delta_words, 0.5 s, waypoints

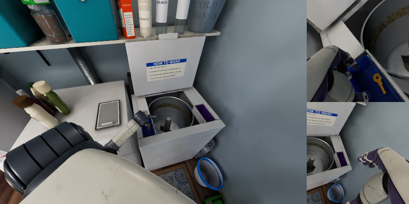R 97 -15 165, 0 100 0, 54 0 84, 96, tips 15 -12 123, 21 106 124, 4 106 125, -13 107 122, -28 104 102. L -53 668 423, 7 100 1, 10 0 -100, 32, tips 15 -14 125, 15 -79 125, 6 -43 75, -10 -40 66, -22 -39 60. Base. Head 33 47. Camera 1646, 0 73 68, 100 0 0

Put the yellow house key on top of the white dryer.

R right 0 L right 18 down 77 away 4 tipaway 1 ccw 1 open 1i500500500m500500500r499500500l500500500 B500500500
